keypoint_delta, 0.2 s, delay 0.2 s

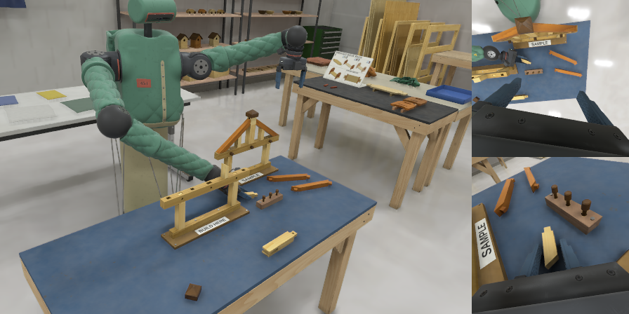R 122 895 1439, 79 57 21, 25 0 -97, 38. L 269 398 1577, 0 100 0, 92 0 40, 110. Base. Camera 1651, 3 44 90, 100 -8 0

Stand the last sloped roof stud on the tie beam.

R501500500509501463491501536 L500500500501501500501500500 B500500500
